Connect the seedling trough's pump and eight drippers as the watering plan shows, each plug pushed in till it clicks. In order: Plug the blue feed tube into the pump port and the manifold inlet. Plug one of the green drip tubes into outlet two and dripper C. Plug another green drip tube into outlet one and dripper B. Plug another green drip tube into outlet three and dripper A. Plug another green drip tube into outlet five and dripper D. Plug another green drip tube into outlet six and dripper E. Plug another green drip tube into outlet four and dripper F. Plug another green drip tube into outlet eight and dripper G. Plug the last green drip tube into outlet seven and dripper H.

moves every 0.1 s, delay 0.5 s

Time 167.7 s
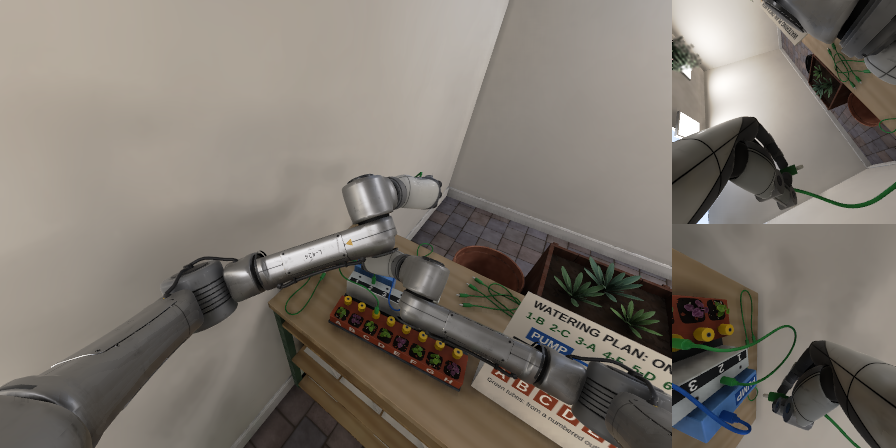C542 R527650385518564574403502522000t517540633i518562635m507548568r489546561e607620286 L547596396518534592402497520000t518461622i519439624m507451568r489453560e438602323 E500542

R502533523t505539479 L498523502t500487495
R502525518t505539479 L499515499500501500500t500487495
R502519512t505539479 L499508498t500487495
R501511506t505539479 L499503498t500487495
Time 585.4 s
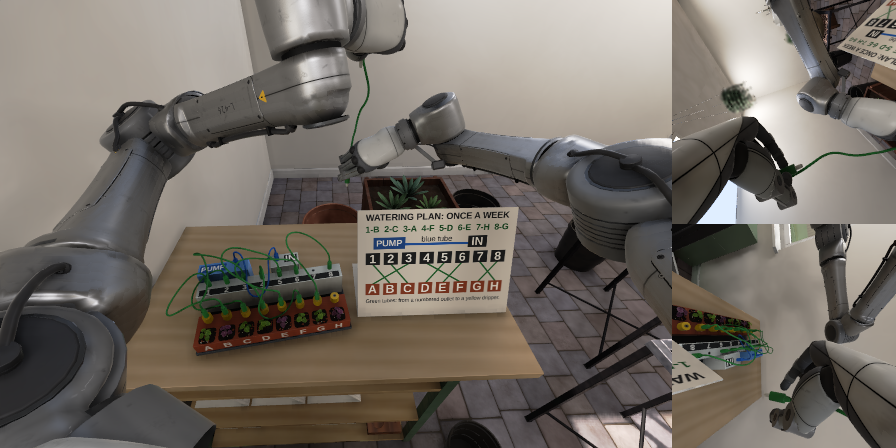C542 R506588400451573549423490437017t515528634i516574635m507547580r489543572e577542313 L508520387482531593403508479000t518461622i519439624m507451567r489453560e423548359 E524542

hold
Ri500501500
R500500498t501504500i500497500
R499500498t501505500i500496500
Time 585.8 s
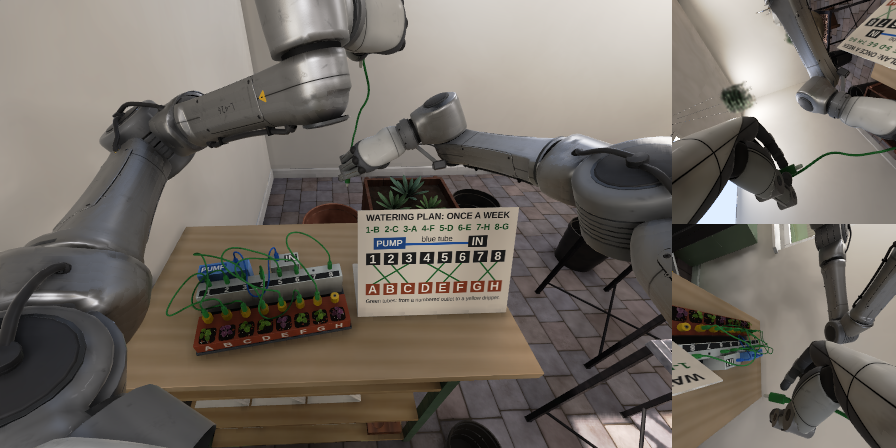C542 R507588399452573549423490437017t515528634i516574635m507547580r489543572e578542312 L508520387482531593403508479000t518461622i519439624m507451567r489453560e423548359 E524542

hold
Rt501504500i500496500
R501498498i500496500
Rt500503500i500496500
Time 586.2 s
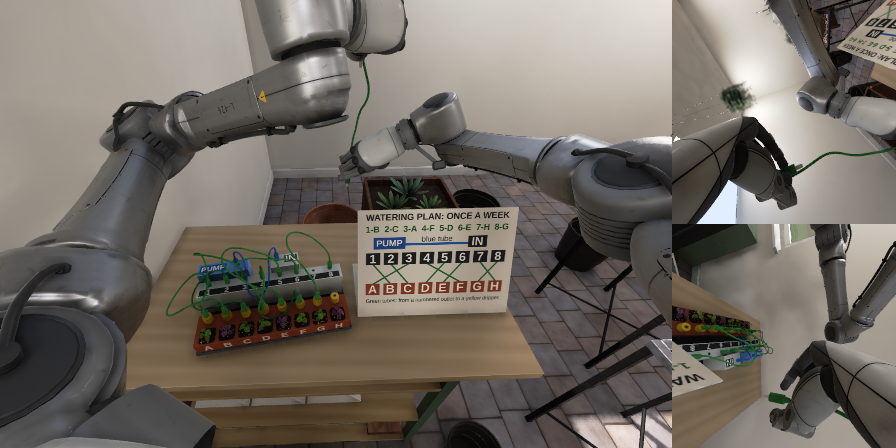C542 R507588399452573549423490437017t515528634i516574635m507547580r489543572e578542312 L508520387482531593403508479000t518461622i519439624m507451567r489453560e423548359 E524542

Rt500503500i500496500
Rt500503500i500496500
Rt501503500i501496500
Rt501504500i501495500
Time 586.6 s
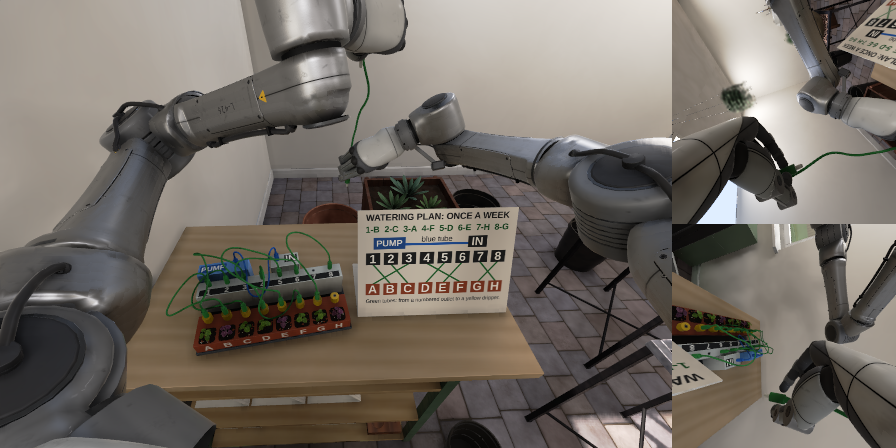C542 R506588399452573549423490437008t516534634i517569635m507547580r489543572e578542312 L508520387482531593403508479000t518461622i519439624m507451567r489453560e423548359 E524542

Rt500506498i501493498
Rt502522491i504478490m500500497r500500497
Rt504536482i507465480
Rt505541478i507462477m500500496r500500497
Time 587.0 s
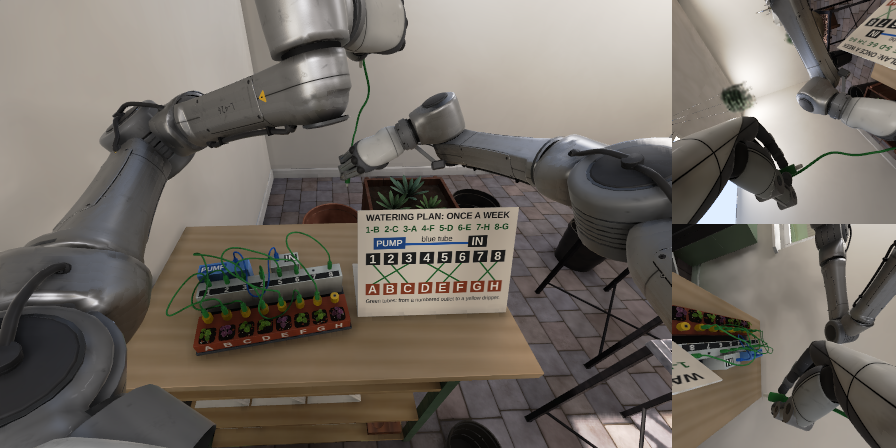C542 R506588399452573549423490437003t516537634i517565635m507547580r489543572e577542313 L508520387482531593403508479000t518461622i519439624m507451567r489453560e423548359 E524542

Rt505540478i506462476m500500497r500500497
Rt505540478m500500497r500500497
Rt505539479m500500497r500500497
R500500496500500501500t505539479m500500497r500501497 L500500499
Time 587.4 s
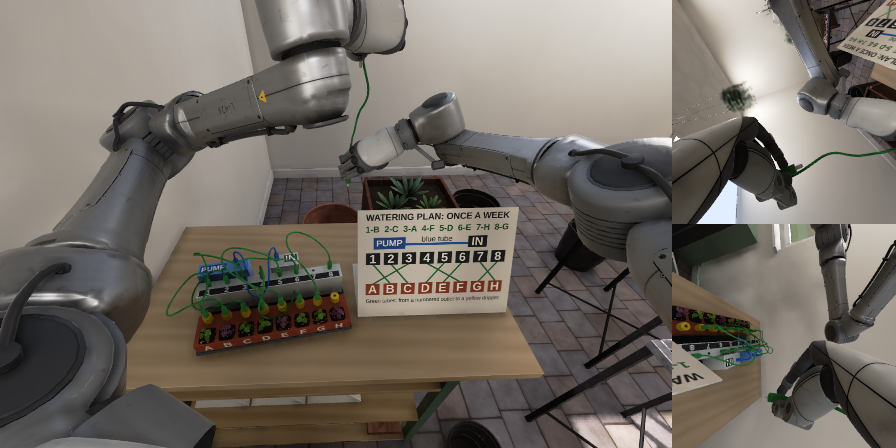C542 R506588399452573549423490437000t517539634i519562635m507547579r489543570e577542313 L508520387482531593403508479000t518461622i519439624m507451567r489453560e423548359 E524542

R498505492499500501500t505539479m500500497r500501497 L498508503499503502500
R495512487498500502500t505539479m500500497r500501497 L495518508497506504500
R491522480498500503500t505539479m500500497r500501497 L491530512497511505500
R489530472499500503500t505539479i508462477m500500497 L487538513497514505500
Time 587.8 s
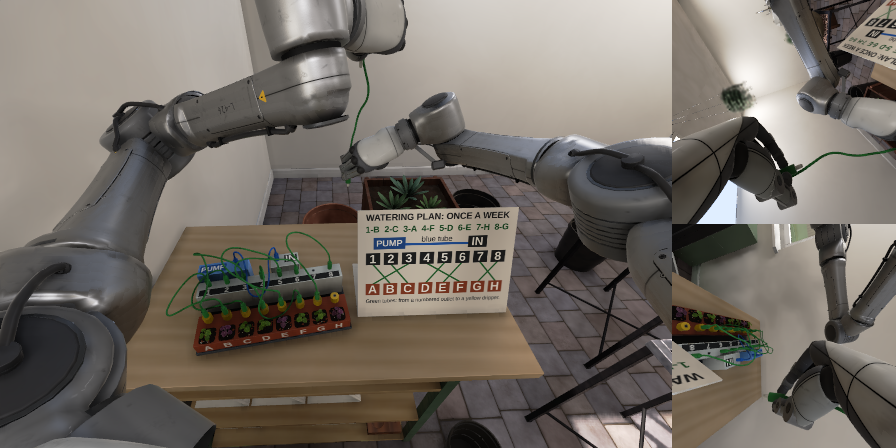C542 R506588399452573549423490437000t517540633i518562635m507547575r489543566e578542313 L508520387482531593403508479000t518461622i519439624m507451567r489453560e423548359 E524542

R488536467500501503500t505539479m500501498r500501499e524516492 L485542510498515503500t503487495i503514492
R489540463502502503500t505539479m500501498r500502499e526519491 L485543506499514500500t503484494i503517490
R490543462503502502500t505539479e524526490 L487544502501510497500t503481492i502519487e463540472
R490543462504503501500t505539479 L488544500502506496500t504478490i501521486e473544473
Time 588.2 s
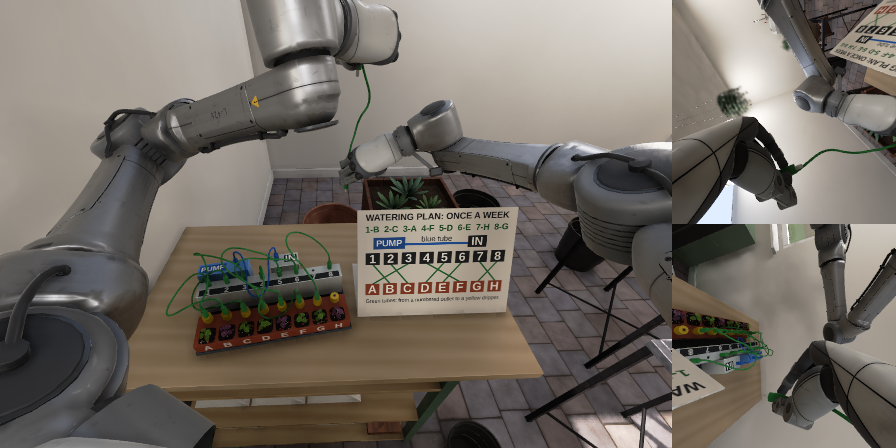C542 R504592396450572547423488438000t517540633i518562635m507547571r489544562e579543312 L507526389486533593401504484000t518461622i519439624m507451567r489453560e419550358 E524542

R490544463504504499500t505539479 L489548501502501496500t504481492i503518489
R489542465505505498500t505539478 L490549503503496495500i503517490
R488540470504506498500t505539478 L492551506503491496500
R486536477502506498500t505539479 L493552508502487497500t504478489i504520487
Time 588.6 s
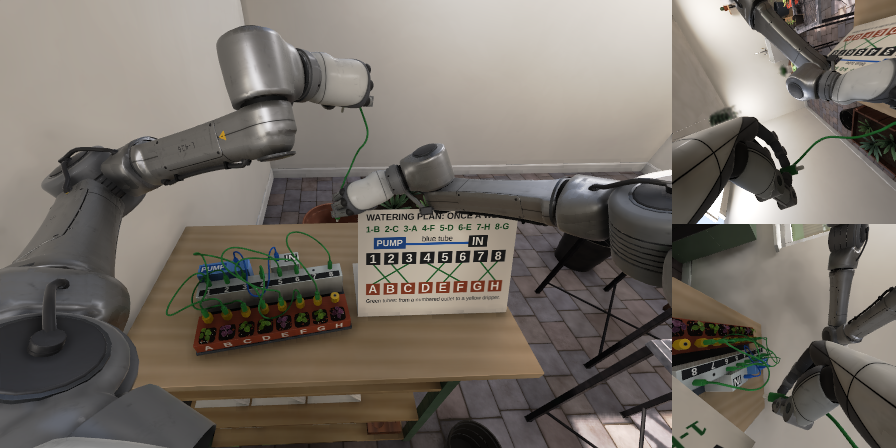C542 R500608383449570549422485439000t517540633i517562635m507548568r489546560e590549309 L502544394504535593400501504000t518461622i522439623m507451567r489453560e401562348 E524542

R485529493501504498500t505539479 L496548510501485499500t504475488i505523485
R484523508t505539479 L498542510500486500500t505473486i506525483
R483519519t505539479 L499533509500488501500t505473486
R483515522500501500500t505539479 L500525506500491501500t505475488i505523485
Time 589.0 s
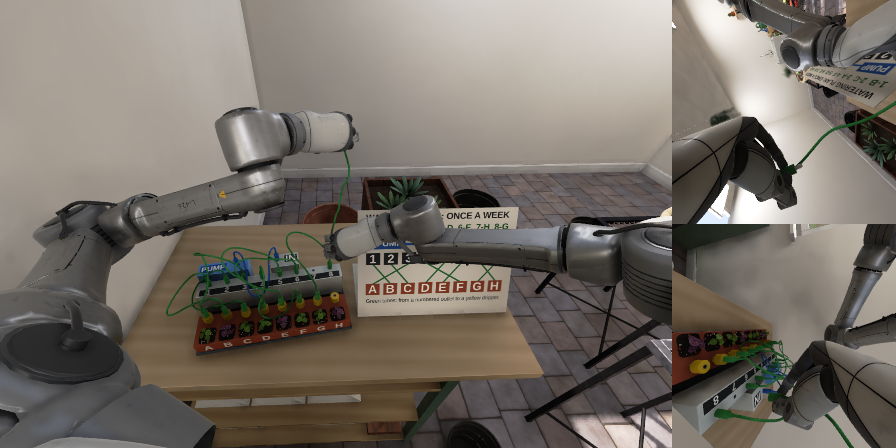C542 R495626370453567557418491444000t517540633i517562635m507548568r489547560e599560304 L497563395506532595400508504000t518461622i519439623m507451567r489453560e393581337 E524542

R485511520t505539479 L501516502500495501500t504477489i504520487
R489507515t505539479 L501510500500498501500t503483493i503516491m500500499r500500499
R495503507t505540478i508460476 L501504499t503488495i502511494
R499500501t505540478
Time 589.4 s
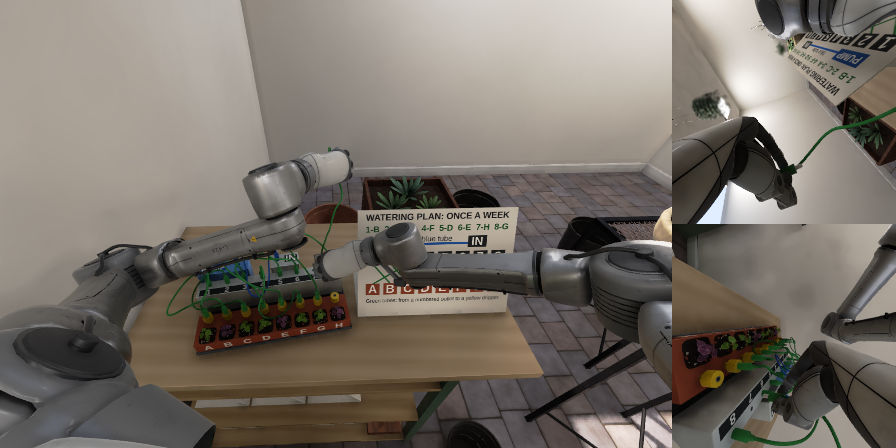C542 R489638369457568560415493448000t517540633i517562635m507548568r489547560e595570304 L494582400489531594402510485000t518460622i519440623m507451567r489453560e399601331 E524542

Rt505540478 Lt503488495
Rt505540478
Rt505540478
Rt505540478
